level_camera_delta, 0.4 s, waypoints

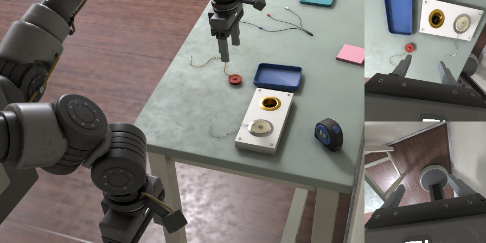R -133 711 481, 0 100 0, -42 0 -91, 110. L 48 815 1151, 5 100 -3, -42 0 -91, 68. Camera 982, -7 68 73, 100 10 0

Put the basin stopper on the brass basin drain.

R500500500 L509586572500499497500
